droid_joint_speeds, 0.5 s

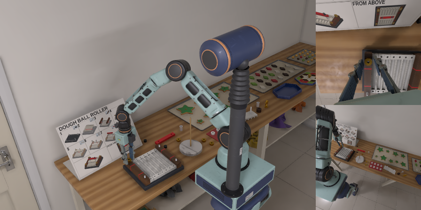R joints -7 47 28 95 -30 45 -144, 506 243 83, 1 0 -100, 22 -98 0, 37. Torso joints 448. Base. Camera -659 923 1210, 68 -52 -52, -64 -77 -6

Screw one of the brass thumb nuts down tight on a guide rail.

[0.00, 0.00, 0.00, 0.00, 0.00, 0.00, -0.01, 0.90, 0.000, 0.000, 0.000, 0.000]
